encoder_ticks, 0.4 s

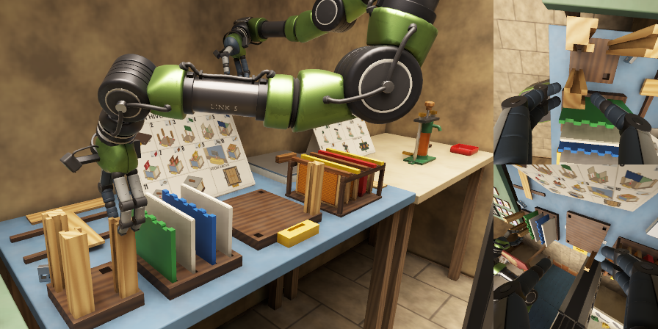R joints 17 50 40 69 -112 100, 657 -236 369, -27 50 -82, -14 -87 -48, 75, tips 0 -46 146, 12 46 147, -12 46 147. L joints 25 11 83 29 -68 128, 553 387 171, -3 2 -100, 93 -37 -4, 43, tips 0 31 145, 12 -30 147, -12 -30 147. Torso joints 815. Base. Camera 114 828 455, 40 -87 -29, -90 -43 3
2239,2612,2501,2838,770,3182,75,0,-46,146,12,46,147,-12,46,147,2328,2171,2988,2374,1279,3509,43,0,31,145,12,-30,147,-12,-30,147,815,0,0,2048

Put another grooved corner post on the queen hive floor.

2239,2612,2501,2838,769,3182,75,0,-47,146,12,46,147,-12,46,147,2328,2173,2962,2378,1302,3501,43,0,31,145,12,-29,147,-12,-29,146,815,0,0,2048
